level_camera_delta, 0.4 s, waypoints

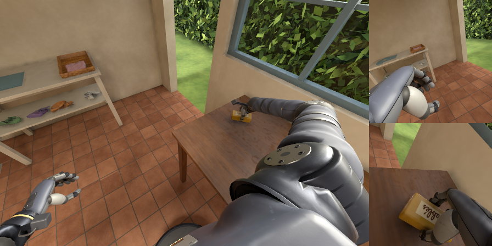R 379 666 661, 0 100 0, 27 0 96, 49, tips 15 12 125, 24 77 126, 6 77 126, -10 43 56, -22 42 51. L -381 508 167, 21 85 48, 47 34 -81, 30, tips 15 -24 124, 21 -70 126, 4 -69 125, -13 -70 122, -27 -72 109. Base. Head -35 48. Camera 701, 0 74 67, 100 0 0

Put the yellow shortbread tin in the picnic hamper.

R498499498500498500485t502531494i499485497m499485496r500500500l500500500 L500500500500500500501t500500500i500500500m500500500r500500500l500500500 B500500500 E501500
